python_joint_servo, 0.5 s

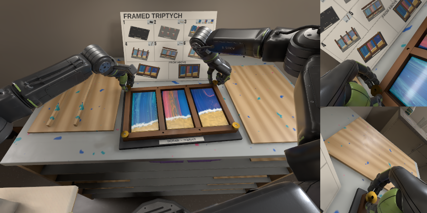R joints 101 41 -116 74 -101 102 -42, 530 -398 54, 0 0 -100, -31 -95 0, 18, tips 14 30 124, 23 63 125, 6 64 125, -9 40 61, -21 40 54. L joints 81 17 -83 77 63 -60 30, 598 -15 54, 0 1 -100, -84 55 0, 18, tips 16 -31 123, 23 -64 125, 6 -65 124, -10 -40 61, -21 -40 56. Torso joints 381. Base. Head -16 50. Camera 98 -21 495, 62 -17 -77, -27 -96 0
right.servo_j([1.759, 0.718, -2.031, 1.288, -1.764, 1.772, -0.736])
right.gripper.move(0.018)
right.move_thumb(0.014, 0.030, 0.124)
right.move_index(0.023, 0.063, 0.125)
right.move_middle(0.006, 0.064, 0.125)
right.move_ring(-0.009, 0.040, 0.061)
right.move_little(-0.021, 0.040, 0.054)
left.servo_j([1.416, 0.298, -1.449, 1.335, 1.092, -1.039, 0.520])
left.gripper.move(0.018)
left.move_thumb(0.016, -0.031, 0.123)
left.move_index(0.023, -0.064, 0.125)
left.move_middle(0.006, -0.065, 0.124)
left.move_ring(-0.010, -0.040, 0.061)
left.move_little(-0.021, -0.040, 0.056)
torso.move(0.381)
base.move(0.000, 0.000, 0.000)
head.move(-0.272, 0.871)

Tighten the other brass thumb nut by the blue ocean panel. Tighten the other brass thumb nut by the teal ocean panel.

right.servo_j([1.641, 0.541, -1.938, 0.765, -1.514, 1.987, -0.379])
right.gripper.move(0.003)
right.move_thumb(0.018, 0.042, 0.121)
right.move_index(0.022, 0.057, 0.124)
right.move_middle(0.006, 0.059, 0.123)
right.move_ring(-0.010, 0.040, 0.057)
right.move_little(-0.021, 0.041, 0.052)
left.servo_j([1.388, 0.231, -1.327, 0.996, 1.678, -1.090, -0.644])
left.gripper.move(0.004)
left.move_thumb(0.015, -0.040, 0.121)
left.move_index(0.023, -0.061, 0.124)
left.move_middle(0.006, -0.059, 0.123)
left.move_ring(-0.010, -0.041, 0.058)
left.move_little(-0.021, -0.040, 0.053)
torso.move(0.380)
head.move(-0.270, 0.871)
